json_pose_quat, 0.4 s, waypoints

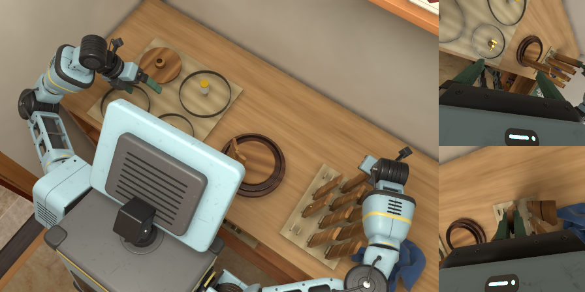R 615 -404 1100, 34 7 -94, 0 -100 -7, 10. L 393 309 1216, 25 -42 -87, 26 -84 48, 110. Base. Camera 22 -234 2292, 30 21 -93, 57 -82 0
{"right": {"position": [0.615, -0.404, 1.100], "rotation": [0.036, -0.984, 0.005, -0.173], "gripper": 0.010}, "left": {"position": [0.393, 0.309, 1.216], "rotation": [0.235, 0.954, 0.160, 0.092], "gripper": 0.110}, "base": [0.000, 0.000, 0.000]}

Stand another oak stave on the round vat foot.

{"right": {"position": [0.619, -0.381, 1.139], "gripper": 0.000}, "left": {"position": [0.393, 0.309, 1.217], "rotation": [0.237, 0.954, 0.157, 0.093]}, "base": [-0.001, 0.000, 0.000]}
